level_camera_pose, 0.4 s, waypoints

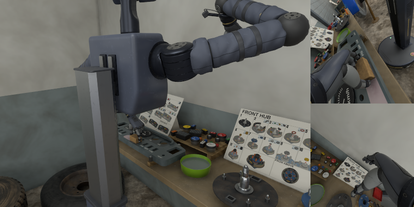R 344 54 1023, 0 100 0, 73 0 68, 96, tips 15 -12 123, 21 106 124, 4 106 125, -13 107 122, -28 104 102. L -136 564 1242, 0 100 1, -64 -1 77, 43, tips 15 -7 124, 14 -86 125, 6 -45 63, -10 -43 56, -22 -42 51. Base. Camera 1492, -1 27 96, 100 3 0
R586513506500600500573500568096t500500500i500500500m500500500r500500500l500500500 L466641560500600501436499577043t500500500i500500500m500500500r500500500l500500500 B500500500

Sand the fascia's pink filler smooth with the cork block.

L457642571500600501437499577027t503462493i504535493m500500501
